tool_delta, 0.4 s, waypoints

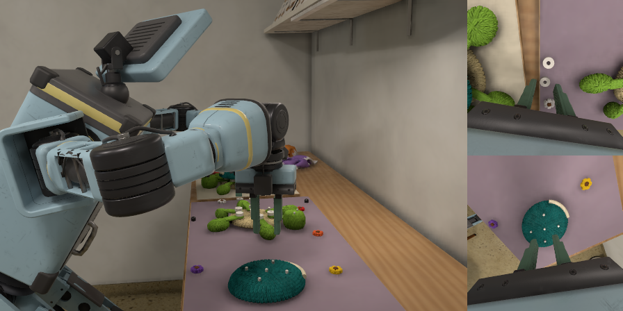R 56 302 799, 0 100 0, 97 0 -23, 30. L 8 394 1380, 0 100 0, -13 0 -99, 35. Base. Camera 440, -1 19 98, 100 3 0

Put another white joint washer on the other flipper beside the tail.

R500500500 L499500521500500500465
